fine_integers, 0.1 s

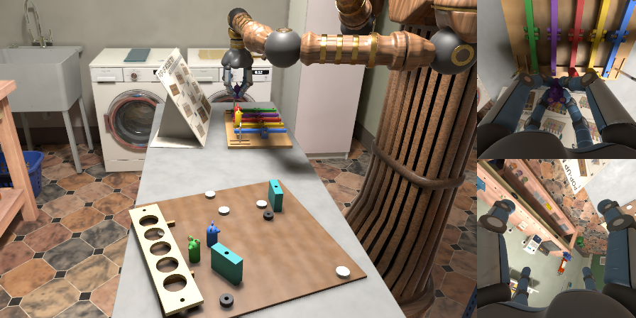R 773 -208 614, 57 3 -82, -1 100 3, 195, tips 0 -110 179, 109 0 179, 0 109 179, -109 0 179. L 523 -352 147, 0 1 -100, -60 80 1, 19, tips 0 19 177, 19 0 177, 0 -20 176, -20 0 177. Base. Camera 897 1077 611, -23 -85 -46, -97 25 3
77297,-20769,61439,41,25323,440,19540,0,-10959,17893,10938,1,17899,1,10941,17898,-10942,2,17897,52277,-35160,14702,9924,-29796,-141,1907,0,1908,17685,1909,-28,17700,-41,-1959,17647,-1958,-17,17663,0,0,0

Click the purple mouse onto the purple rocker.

77338,-20701,61405,25,25328,428,19540,0,-10955,17894,10935,1,17900,1,10935,17900,-10935,2,17900,52187,-36015,11997,9539,-29946,32,419,0,-434,16145,-1691,-28,15000,37,1470,15206,1521,-13,15134,2,-16,0
